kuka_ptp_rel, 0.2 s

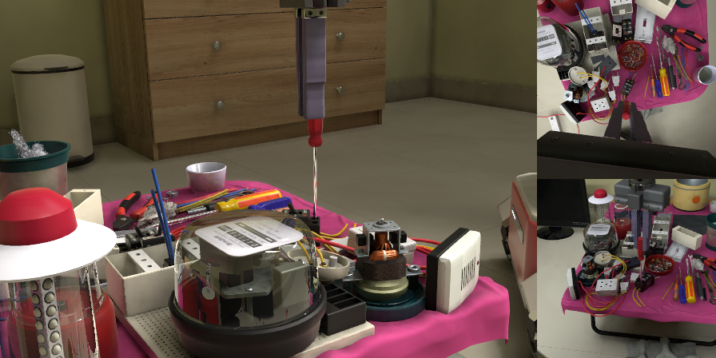R joints -33 90 49 1 41 8, 601 386 174, 0 1 -100, 42 -91 -1, 15. Camera 461 1158 307, 24 -93 -27, -97 -24 -3

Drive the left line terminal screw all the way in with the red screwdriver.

PTP_REL {A1 -0.32, A2 0.12, A3 -0.70, A4 -0.72, A5 0.75, A6 -8.65}
GRIP(6.2)
